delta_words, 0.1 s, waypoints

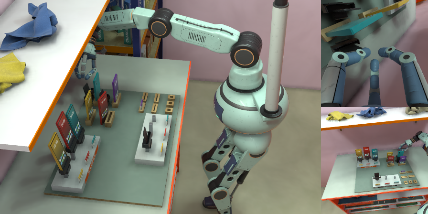R -347 1091 1551, -12 63 -77, -80 -51 -30, 18, tips 0 -17 146, 15 9 146, -15 9 147. Base. Camera 1231, 0 63 77, 100 0 0

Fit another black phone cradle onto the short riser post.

R left 2 down 16 away 3 tipnear 1 ccw 2 tipleft 2 open 1i499500500m501500500 B500500500
